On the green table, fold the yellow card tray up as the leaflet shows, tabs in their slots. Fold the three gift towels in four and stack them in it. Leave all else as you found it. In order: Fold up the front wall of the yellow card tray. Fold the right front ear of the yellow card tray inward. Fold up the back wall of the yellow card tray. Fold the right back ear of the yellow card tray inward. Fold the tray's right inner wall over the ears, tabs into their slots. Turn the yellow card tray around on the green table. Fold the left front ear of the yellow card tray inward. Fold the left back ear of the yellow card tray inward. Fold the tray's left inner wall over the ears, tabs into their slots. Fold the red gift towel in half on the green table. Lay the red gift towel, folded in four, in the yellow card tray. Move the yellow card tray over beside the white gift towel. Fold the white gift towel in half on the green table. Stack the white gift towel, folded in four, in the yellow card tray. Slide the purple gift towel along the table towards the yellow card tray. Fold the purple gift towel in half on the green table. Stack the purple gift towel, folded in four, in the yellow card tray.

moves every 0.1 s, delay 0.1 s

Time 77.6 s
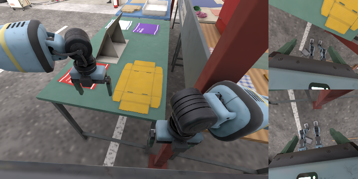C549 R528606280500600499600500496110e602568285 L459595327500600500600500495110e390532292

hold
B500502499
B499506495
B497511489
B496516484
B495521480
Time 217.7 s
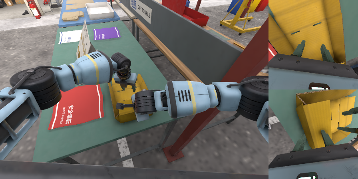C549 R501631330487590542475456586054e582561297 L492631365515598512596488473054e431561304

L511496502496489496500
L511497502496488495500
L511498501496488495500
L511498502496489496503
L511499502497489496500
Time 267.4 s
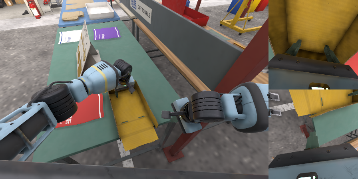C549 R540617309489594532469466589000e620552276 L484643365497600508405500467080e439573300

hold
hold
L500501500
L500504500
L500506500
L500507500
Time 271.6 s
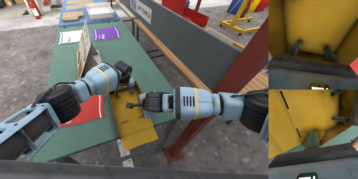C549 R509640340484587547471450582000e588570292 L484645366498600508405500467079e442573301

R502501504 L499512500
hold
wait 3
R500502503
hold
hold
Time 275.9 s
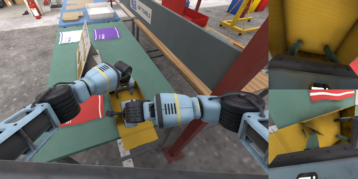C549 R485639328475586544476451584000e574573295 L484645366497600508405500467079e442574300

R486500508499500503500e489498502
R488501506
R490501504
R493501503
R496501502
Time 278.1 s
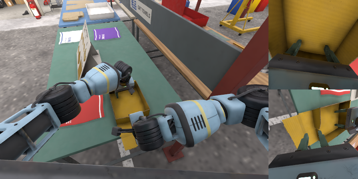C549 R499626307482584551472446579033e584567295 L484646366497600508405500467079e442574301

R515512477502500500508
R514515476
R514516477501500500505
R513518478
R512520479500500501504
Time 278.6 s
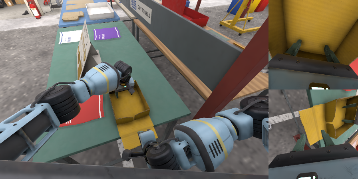C549 R508632292481582554472443577054e589574290 L484645366497600508405500467079e442573300

R511522481
R508525483e502515490
R504529491e499513492
R501531499e498513493
R499531506e497511495
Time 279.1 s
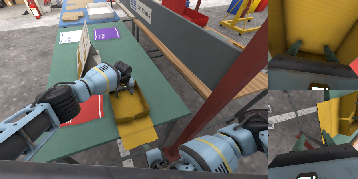C549 R513645282481582554473442577058e592583285 L484645366497600508405500467079e442574301

R497527510e496508497 L499513500
R497515508e497503498
R499505503 L499512500
hold
hold
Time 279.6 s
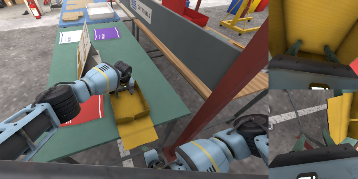C549 R512656285481582554473442577058e590586283 L484645366497600508405500467079e442574300

R499496507
R497491512500501499500
R497485510 L499513500
R498481506500500500503
R498479508500500501503
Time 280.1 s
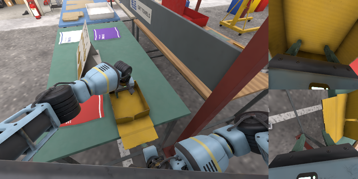C549 R511651287482582554473443577059e590584284 L483645366497600508405500468079e442573301

R498480510
R497480511e499486509
R497481513
R496481514
R496482515
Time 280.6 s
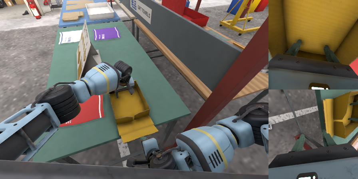C549 R510640291481582554473443577060e591578288 L484645366497600508405500468080e442573301

R495484516
R495485517
R495486518
R495486519
R494488519
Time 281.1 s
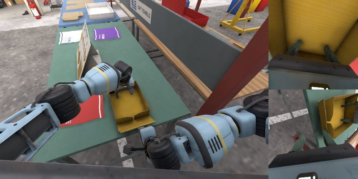C549 R507631298481582554473443577060e590572291 L484645366497600508405500468080e442573301

R494489520
R493491521
R493493521e495488506
R493495521
R493496522
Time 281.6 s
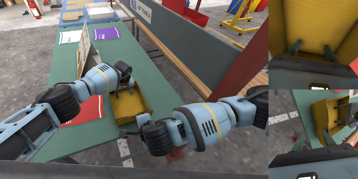C549 R504625308481582554474442577061e588566294 L484645366497600508405500468080e442573301

R493498522
R494499520
R497500513
R499501506
hold
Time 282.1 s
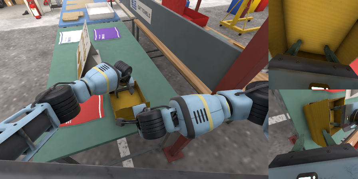C549 R501624317481582554473443578061e586563295 L484645366497600508405500468080e442573300

hold
R499502507
R497504512
R496506514
R496507513
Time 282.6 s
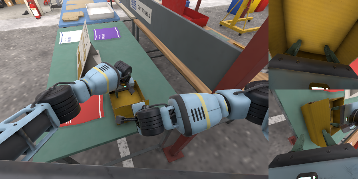C549 R500625320481582555474442577061e586563295 L484645366497600508405500468080e442573301

R496509512
R496510511499500499496
R497510510497500499500
R497510508495500499500
R498509506494500498500
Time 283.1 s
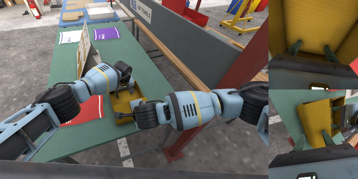C549 R498628325482583553473444578057e583564296 L484645366497600508405500468080e442573301

R498508505494499498497
R498508505495499498500
R499509504495500498500
R499508503495500499500
R499507503495500499500
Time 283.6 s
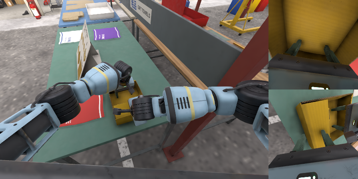C549 R497631327485587546471451583054e580564297 L484645366497600508405500468080e442573301

R499507503495500498500
R499507503495500498500
R500507502494500498500
R500507502495500499500
R500505502497500499500e497497501
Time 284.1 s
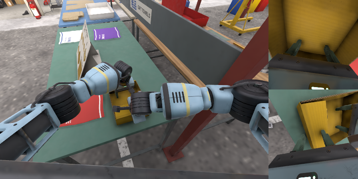C549 R497633328487591538470459586054e578564297 L484645366497600508405500468080e442573301

hold
hold
hold
R500504501498500500497 L499492499
R500505501497500499500 L499471498500499500493
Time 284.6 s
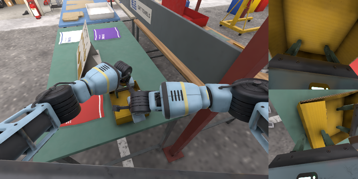C549 R497634328487592537470461587054e577563297 L483645366497600508405500468080e442573300

R500504501496500498500 L498453497500499500500
R500503499496500499500 L495453492499500500488
R501504499496500499500 L491467490498506500500
R500505499497500499497 L487481491497512500497
R500505500497500499500 L485490492497515500500
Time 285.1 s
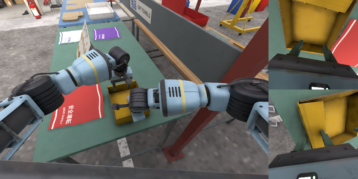C549 R497635328489594532469467589049e576563297 L480625362497600507404499473065e430567303

R500505499496500499500 L485493492498516500500
R500505499496500499500 L484495490498517500500
R500504499497500499500 L483495490497517500495
R500505499496500499500 L482497491497517500500
R500505500496500498497 L482498491498517500497
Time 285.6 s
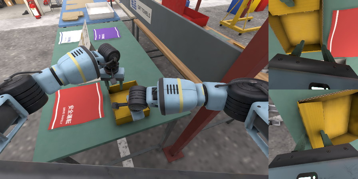C549 R497636328491596527469472591048e575563297 L471620358499600503400499504060e418565301

R500506499496500498500 L482499490498517500500
R500505499497500499500 L483499490498517500500
R500506499497499499500 L484500491498517500500
R500506499496499499500 L484501491498517500496
R500506499496500499500 L484501491499516500500
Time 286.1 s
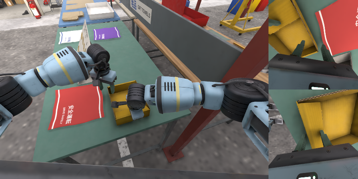C549 R497638328493597522468477592046e573564298 L462619352500600501407500536053e407564298

R500505499496500499497 L484501492500516500500
R501505498496500499500 L485501492500517500500
R501506498496500498500 L485501491499517500497
R501506499496500498500 L485501491499517500500
R501506498496500499500 L484501492500517500500
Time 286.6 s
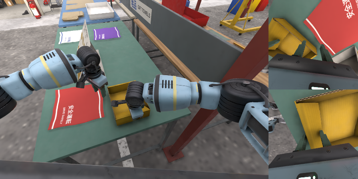C549 R497639328495599516468484593043e571564298 L453619348500600500423500564050e398563294

R500506498497500499500 L485501492500517500500
R500506498497500499497 L485500491499517501497
R500505498496500499500 L485500492499517501500
R500505498496500499497 L485500492500516500500
R500505499496500499497 L486501492500517500500
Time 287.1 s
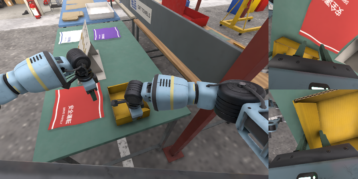C549 R497641328496599510468489594040e569565297 L445619343499600500448499585047e390562290

R500505499497500498496 L485501492500517500497
R500506499497500499500 L485500492500517500500
R500506499497500499500 L486500492499517500500
R500506499497500499500 L487501492499517500500
R501507499497500499500 L486501492500516500496
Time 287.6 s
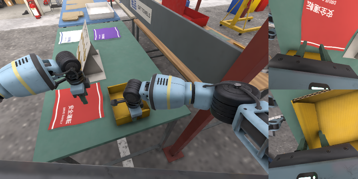C549 R497642328499600504468495594036e567566297 L437619338499600500478500598044e383561285

R501508499496500499497 L486500492500516500500
R500509500497500499496 L487500492500516500500
R500507500 L492501496500510500500
L497501499
hold
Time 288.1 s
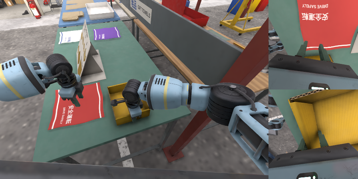C549 R497645327500600500468500595033e565568297 L431619335500600501503499600040e377560280

hold
R501502499499500500496
R501502498499500500492
R501502497
R502502496500500499492
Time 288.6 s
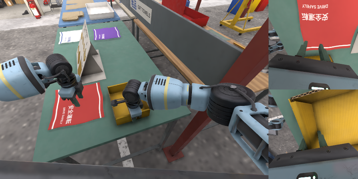C549 R497645327500600500468500595029e565568297 L431619335500600501502499600040e377560279

R502502496
R502502496
R502502496498499499492
R502501496
R502502496498500499500
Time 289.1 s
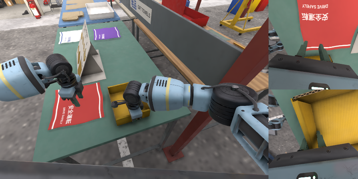C549 R498645326500600501467499594023e566568297 L431619335500600501502499600040e377560279

R502502496498500499492
R501502497498500499492
R501502498
hold
R501502498498500499492
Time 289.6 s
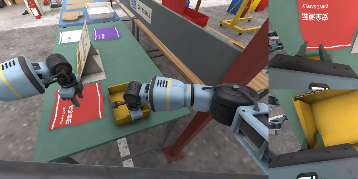C549 R498645325500600501467499594019e567568297 L431619335500600501502499600040e377560280

hold
hold
R500502499499500500493
R500502499499500500493
hold
